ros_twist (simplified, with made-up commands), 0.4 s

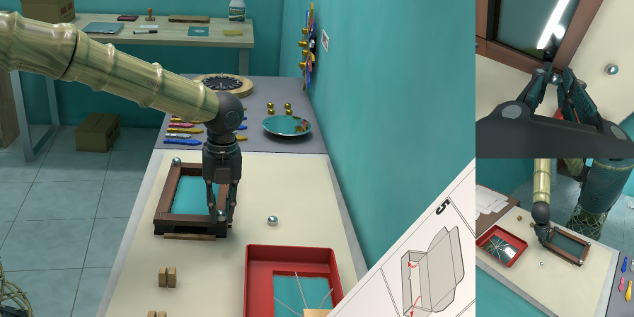R 830 -135 81, 1 1 -100, 99 11 1, 22. Base. Camera 866 -1093 694, 0 89 -45, 100 2 3

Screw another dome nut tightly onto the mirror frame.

twist: {linear: {x: 0.000, y: 0.000, z: 0.000}, angular: {x: 0.01, y: -0.01, z: -0.38}}
gripper: {position: 0.032}
cmd_vel: {linear: {x: 0.000, y: 0.000}, angular: {z: 0.000}}
